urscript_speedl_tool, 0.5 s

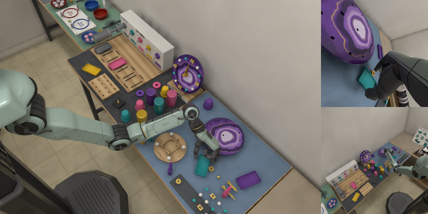R 232 1165 502, -16 86 -48, 95 0 -32, 44, tips 19 13 149, 19 100 150, 8 52 90, -13 48 80. Base. Camera 1210, 1 82 57, 100 -1 0

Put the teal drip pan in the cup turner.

speedl(in_tool([0.028, -0.001, 0.039, -0.01, 0.01, 0.01]), a=5)
rq_move(156)
set_thumb([0.000, 0.000, 0.000])
set_index([0.000, 0.000, 0.000])
set_middle([0.000, 0.000, 0.000])
set_ring([0.000, 0.000, 0.000])
set_base([0.000, 0.000, 0.000])
